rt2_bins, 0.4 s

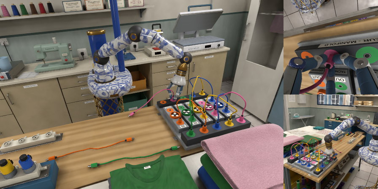R 424 395 65, 7 -31 -95, 70 70 -17, 13, tips 0 -16 145, 12 6 144, -12 7 145. Base. Camera 1274 -20 612, -85 21 -48, 27 96 -7

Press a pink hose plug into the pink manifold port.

0 128 128 128 128 128 128 205 128 121 129 135 132 129 121 132 129 128 128 128
